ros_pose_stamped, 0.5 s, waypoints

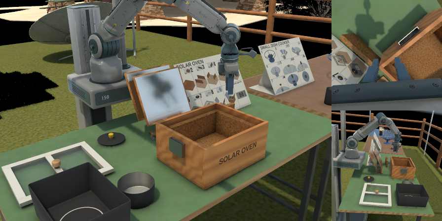R 540 310 221, -1 7 -100, 82 -56 -5, 34. Base. Camera 1415 -607 656, -76 52 -39, 57 82 -2
pose: {position: {x: 0.5402, y: 0.3101, z: 0.2211}, orientation: {x: -0.884, y: -0.465, z: -0.012, w: 0.033}}
gripper: {position: 0.0341}
base: {forward: 0.0000, left: 0.0000, turn_left: 0.000}

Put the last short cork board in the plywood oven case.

pose: {position: {x: 0.4672, y: 0.3347, z: 0.1707}, orientation: {x: -0.772, y: -0.636, z: -0.003, w: 0.012}}
